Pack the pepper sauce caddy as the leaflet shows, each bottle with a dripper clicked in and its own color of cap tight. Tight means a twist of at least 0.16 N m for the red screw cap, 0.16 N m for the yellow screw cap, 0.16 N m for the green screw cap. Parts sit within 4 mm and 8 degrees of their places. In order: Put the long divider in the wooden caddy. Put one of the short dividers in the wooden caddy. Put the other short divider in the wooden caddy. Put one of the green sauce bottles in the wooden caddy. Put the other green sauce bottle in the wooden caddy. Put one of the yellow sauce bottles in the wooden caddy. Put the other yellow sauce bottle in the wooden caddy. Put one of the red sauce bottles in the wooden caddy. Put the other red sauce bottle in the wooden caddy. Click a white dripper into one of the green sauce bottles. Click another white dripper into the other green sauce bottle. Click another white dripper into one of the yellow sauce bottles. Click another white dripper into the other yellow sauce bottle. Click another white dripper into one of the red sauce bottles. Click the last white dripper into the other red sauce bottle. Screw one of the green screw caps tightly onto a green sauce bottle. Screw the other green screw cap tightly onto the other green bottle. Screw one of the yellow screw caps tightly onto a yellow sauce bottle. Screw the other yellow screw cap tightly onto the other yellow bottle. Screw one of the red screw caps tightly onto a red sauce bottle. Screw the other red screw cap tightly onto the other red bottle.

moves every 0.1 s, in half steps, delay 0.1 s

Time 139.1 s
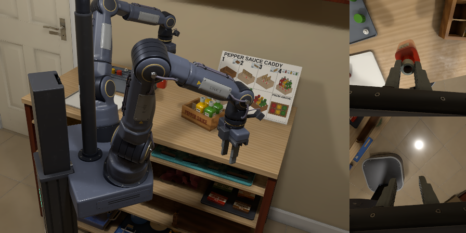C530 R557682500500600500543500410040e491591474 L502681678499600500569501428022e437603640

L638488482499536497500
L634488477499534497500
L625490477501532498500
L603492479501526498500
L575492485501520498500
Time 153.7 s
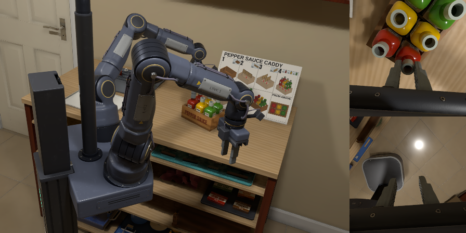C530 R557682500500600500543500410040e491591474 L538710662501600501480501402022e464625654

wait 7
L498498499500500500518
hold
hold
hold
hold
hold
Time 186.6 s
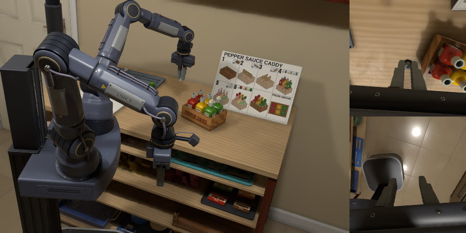C530 R502682468500600500499500400040e431591474 L525698685500600500586500450011e458611655

L610470424500534500500
L603472427500532500500e573538486
L598476429501530498500e575542482
L569500450501522498500
L537524472500512500500
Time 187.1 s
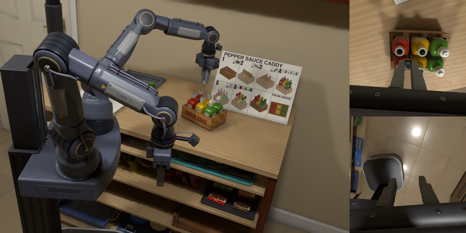C530 R502682468500600500499500400040e431591474 L553691666500600500568500427011e477619652

L512522490
hold
L497498501499500497500
L496498500
hold
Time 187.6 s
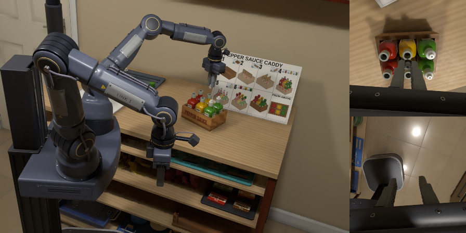C530 R502682468500600500499500400040e431591474 L558695663500600500564500423011e481623651

hold
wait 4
L496498500
hold
hold
L498500499
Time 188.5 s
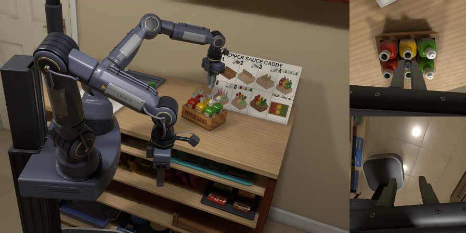C530 R502682468500600500499500400040e431591474 L557695663500600500564500423011e481622651

L500510500
L500530500
L498542499
L498540499
L498532499
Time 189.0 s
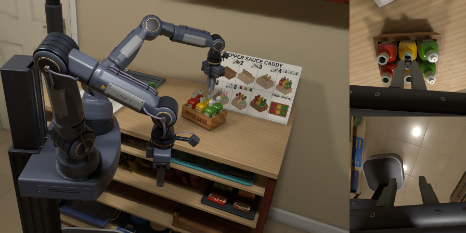C530 R502682468500600500499500400040e431591474 L558700663500600500564500423011e482624651

L498526499
L498524499
L498524499
L498528499
hold
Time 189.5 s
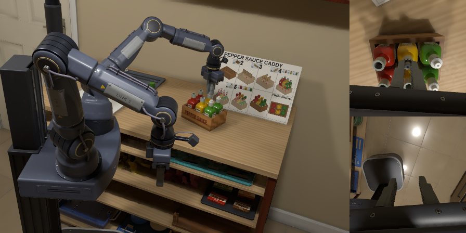C530 R502682468500600500499500400040e431591474 L558705663501600500564500423011e483626652

L498522499
L497514501
L497506501
L498498499
L496494498
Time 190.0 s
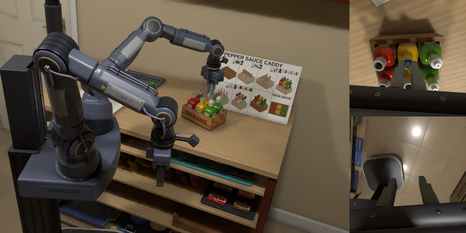C530 R502682468500600500499500400040e431591474 L558705663501600500564500423011e483626652

hold
hold
hold
hold
hold
L500500500502500501500
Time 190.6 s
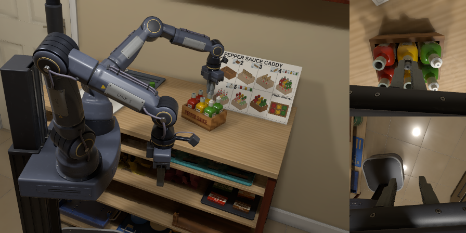C530 R502682468500600500499500400040e431591474 L558705663500600500564500423011e482625652

L500502500502500501513
hold
hold
hold
hold
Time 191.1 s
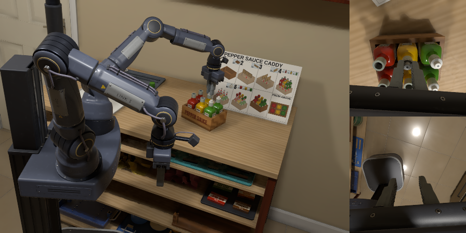C530 R502682468500600500499500400040e431591474 L558705663500600501564501423020e483626652

hold
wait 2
L496472500
L491452509
L472458542503490495500
L449486577506478492500
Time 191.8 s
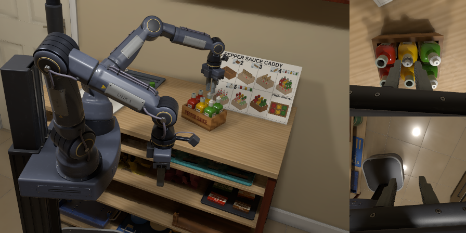C530 R502682468500600500499500400040e431591474 L557701663500600501564500423024e482624651

L434506601510470489500e442476529
L431516602512470490500e445482528
L428520603512470490500
L427520602511470492500
L425518601513470493500
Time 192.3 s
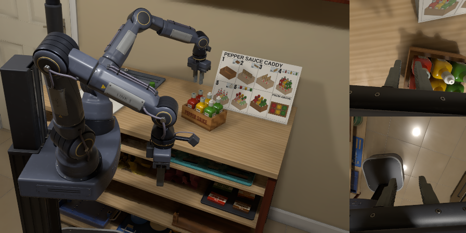C530 R502682468500600500499500400040e431591474 L542702687507599510580500440024e468618657

L422520602513472493500
L421518599513472493500
L420520598514472494500
L421518596514470494500
L419518595513470496500
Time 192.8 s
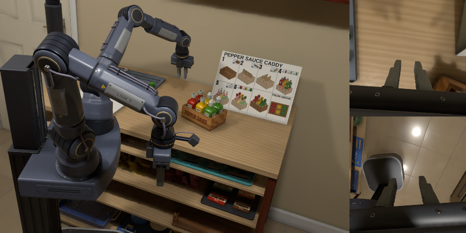C530 R502682468500600500499500400040e431591474 L523707713509597522593500463024e459616660

L417518594513472496500e478512520
L422516585513474496500e481514519
L434512570513478498500e485512515
L455508547509484500500
L475504523504492500500
